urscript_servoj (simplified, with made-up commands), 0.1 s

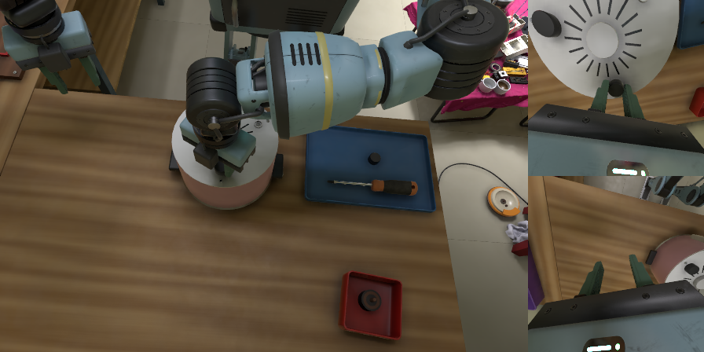R joints 112 82 -82 133 -84 95 -154, 340 -356 210, 0 1 -100, -43 90 1, 46. L joints 118 -2 -100 80 98 -81 55, 454 -88 158, 0 0 -100, 45 89 0, 25. Torso joints 445. Base. Camera 718 -31 730, -40 4 -92, -7 100 7
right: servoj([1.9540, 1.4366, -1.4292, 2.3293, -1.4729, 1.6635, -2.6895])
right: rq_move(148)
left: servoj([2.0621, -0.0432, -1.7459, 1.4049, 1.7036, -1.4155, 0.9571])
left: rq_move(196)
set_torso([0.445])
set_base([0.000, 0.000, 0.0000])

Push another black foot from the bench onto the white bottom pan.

left: servoj([2.0528, -0.0430, -1.7514, 1.4042, 1.6955, -1.4086, 0.9570])
left: rq_move(255)
